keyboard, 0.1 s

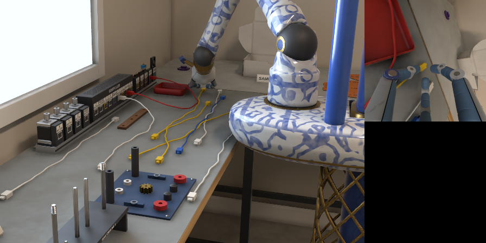R 89 486 2004, 4 57 82, 88 -41 25, 25, tips 0 -21 147, 18 10 147, -17 11 146. Base. Camera 527, 1 31 95, 100 -2 0

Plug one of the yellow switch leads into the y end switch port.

> f1 w4 x1
